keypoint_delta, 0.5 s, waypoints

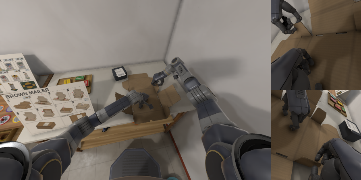R 180 572 520, 1 100 -4, -100 1 0, 5, tips 18 31 107, 18 58 108, 6 43 74, -10 40 66, -22 39 59. L 68 622 373, 0 100 0, -58 0 -82, 31, tips 15 -15 107, 16 -78 108, 6 -44 74, -10 -40 66, -21 -39 59. Base. Camera 622, 0 77 64, 100 0 0

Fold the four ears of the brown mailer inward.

R501500496493500508503500508t500505499i501494500m501501499r500500501l500499500 L499510500497500497502500504t500501501i499500500m500500500r500500500l500500501 B500500500
